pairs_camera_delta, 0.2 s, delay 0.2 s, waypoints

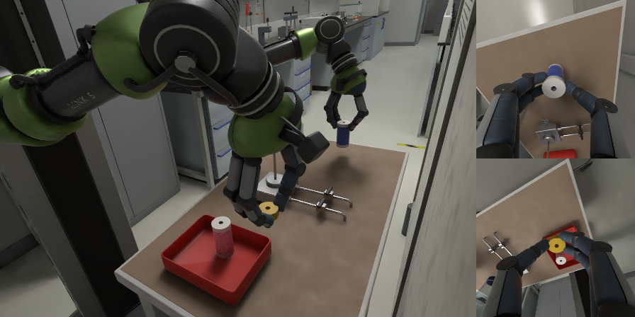R 41 63 370, 9 88 47, -80 35 -49, 15, tips 0 -17 144, 12 14 146, -12 17 146. L 293 -95 784, 10 88 47, 61 32 -72, 24, tips 0 20 144, 12 -21 146, -12 -22 146. Camera 410, -9 -88 -47

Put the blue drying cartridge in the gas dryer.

R: position x=+0 y=+0 z=+0 rotation rx=-0.4 ry=-0.2 rz=-0.2 grip=-14 thumb thumb_x=+0 thumb_y=+15 thumb_z=-6 index index_x=+0 index_y=-12 index_z=-5 middle middle_x=+0 middle_y=-16 middle_z=-7 | L: position x=-39 y=-76 z=-63 rotation rx=-0.3 ry=+0.3 rz=+0.1 grip=-15 thumb thumb_x=+0 thumb_y=-16 thumb_z=-6 index index_x=+0 index_y=+14 index_z=-5 middle middle_x=+0 middle_y=+15 middle_z=-5
